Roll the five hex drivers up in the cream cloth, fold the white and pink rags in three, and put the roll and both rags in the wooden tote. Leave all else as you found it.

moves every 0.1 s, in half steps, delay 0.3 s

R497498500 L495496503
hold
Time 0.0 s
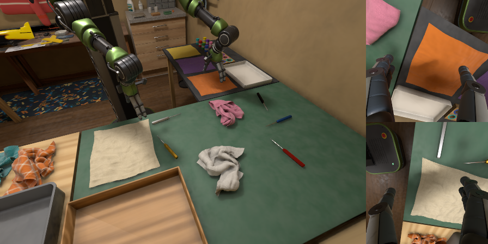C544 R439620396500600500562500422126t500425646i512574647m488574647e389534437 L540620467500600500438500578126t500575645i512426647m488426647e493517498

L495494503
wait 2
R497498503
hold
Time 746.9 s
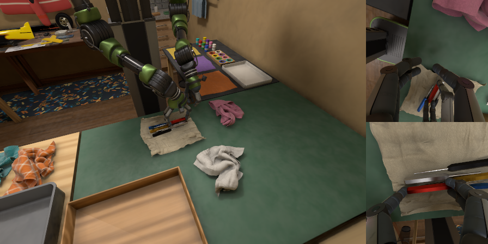C544 R488641396495600498407495465076t500453645i512544646m488549646e407552435 L508633420500600500554500416022t500520645i512481647m488481646e491549516

hold
hold
hold
R496500501
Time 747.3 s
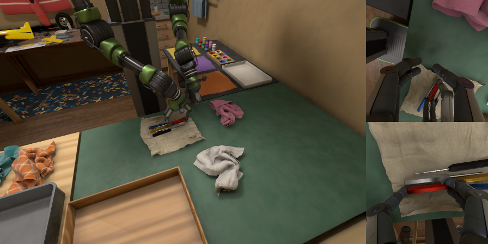C544 R488642396495600498407495465076t500453645i512544646m488549646e408552435 L508633420500600500554500416022t500520645i512481647m488481646e491549516

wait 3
Rt500510500m500490500
Rt500505501i500497501m500494501
Rt500495501i500506501m500502501
Rt500489500i500513500m500508500
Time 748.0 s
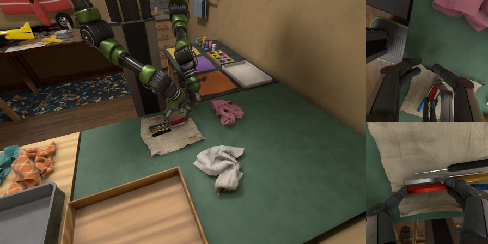C544 R488642396495600498407495465076t500453645i512544646m488549646e408552435 L508633420500600500554500416022t500520645i512481647m488481646e491549516

Rt500488500i500515499m500509500
Ri500514499m500508500
Ri500507499
Rt500499500i500501500
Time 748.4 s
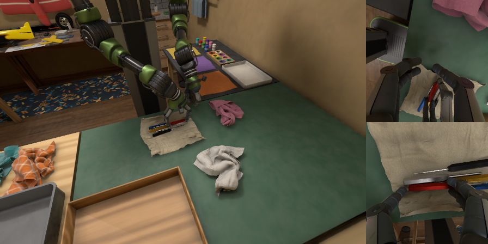C544 R488642396495600498407495465088t500447646i512551647m488554647e408552435 L508633420500600500554500416022t500520645i512481647m488481646e491549516

Ri500498500
Rm500499499
Rm500499500
Rm500499500
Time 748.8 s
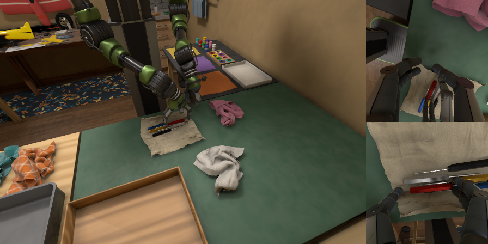C544 R488642396495600498407495465102t500441646i512560646m488559647e408552435 L508633420500600500554500416022t500520645i512481647m488481646e491549516

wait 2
R497494501
R497488501
R496480499
R494474498
R487474493500504500500
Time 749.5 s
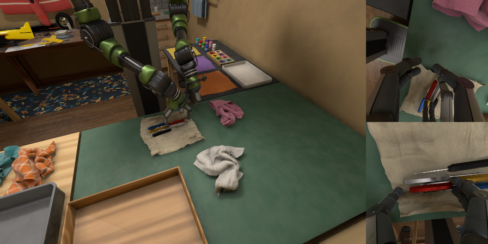C544 R488642396495600498407495465101t500441646i512559646m488558647e407552435 L508633420500600500554500416022t500520645i512481647m488481646e491549516

R477474488501508498500
R465478479499514496500
R455482476500516494500
R455486476502516494500
